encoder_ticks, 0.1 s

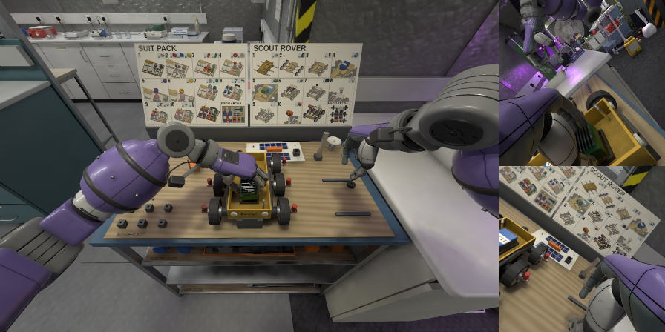R joints 67 58 -27 132 53 -97 48, 458 -230 1030, 0 0 -100, 100 2 0, 19, tips 15 24 124, 16 71 125, 7 44 74, -10 40 66. L joints 70 33 -45 105 83 -69 -43, 467 3 939, 12 -22 -97, 3 98 -22, 41, tips 15 -19 124, 24 -74 125, 6 -75 125, -10 -43 56. Torso joints 436. Base. Head 0 45. Camera 166 0 1322, 71 0 -70, 0 -100 0
2816,2704,1738,3553,2653,941,2597,19,15,24,124,16,71,125,7,44,74,-10,40,66,2840,2422,1531,3245,2988,1266,1563,41,15,-19,124,24,-74,125,6,-75,125,-10,-43,56,436,0,0,2048,2049,2556

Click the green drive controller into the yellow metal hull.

2815,2704,1738,3553,2653,942,2597,19,15,24,124,16,71,125,7,44,74,-10,40,66,2842,2421,1528,3246,2980,1266,1572,26,16,-42,119,23,-64,123,6,-64,122,-10,-42,56,436,0,0,2048,2049,2556
